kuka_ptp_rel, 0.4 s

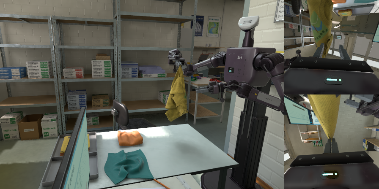R joints 55 42 -31 97 -61 24 60, 557 -42 563, 17 96 -21, -98 18 0, 2. L joints -18 26 -15 139 -9 -33 22, 476 76 408, 87 -45 -21, 46 89 0, 50. Torso joints 851. Base. Camera 1134 1093 662, -26 -94 -24, -97 26 2

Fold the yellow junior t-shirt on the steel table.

R: GRIP(1.7)
L: PTP_REL {A1 -0.14, A2 0.24, A3 0.43, A4 -0.06, A5 -0.33, A6 0.31, A7 0.44}
